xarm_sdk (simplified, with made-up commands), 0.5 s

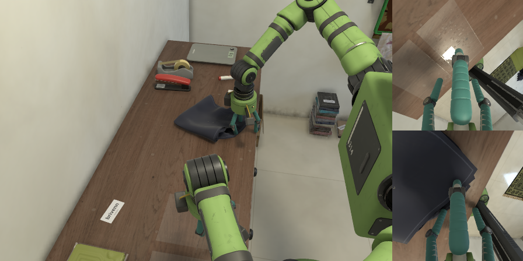R 366 -361 12, -9 -7 -99, -65 -75 11, 74. L 420 105 132, 0 -34 -94, -21 -92 34, 75. Camera 371 559 769, 13 -75 -65, -98 -18 1
right.set_servo_cartesian([366.0, -360.8, 12.0, 173.4, 1.2, -41.2])
right.set_gripper_position(614)
left.set_servo_cartesian([420.1, 105.3, 131.8, 160.4, -3.9, -11.2])
left.set_gripper_position(625)

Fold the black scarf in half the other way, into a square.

right.set_servo_cartesian([363.8, -363.6, 31.2, 173.5, 1.2, -42.5])
right.set_gripper_position(609)
left.set_servo_cartesian([420.4, 105.0, 131.7, 160.4, -4.0, -11.2])
